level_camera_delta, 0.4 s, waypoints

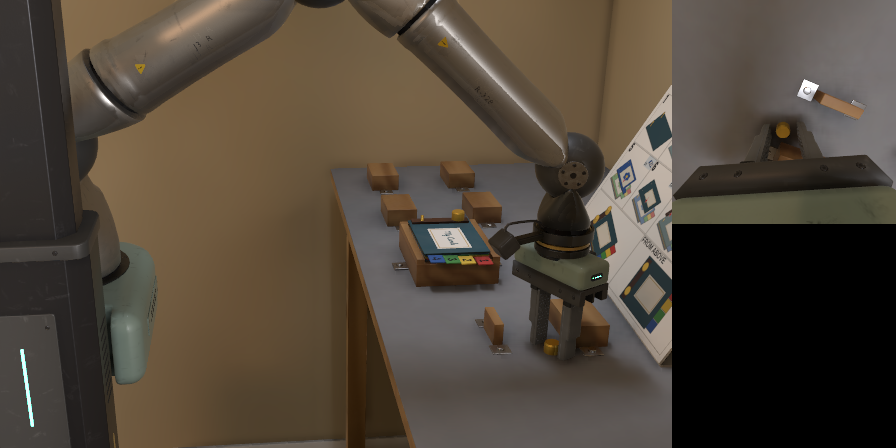R 265 521 978, 0 100 0, -53 0 84, 36. Base. Camera 535, 0 35 94, 100 0 0

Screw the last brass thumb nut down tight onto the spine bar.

R500500500500500499477 B500500500
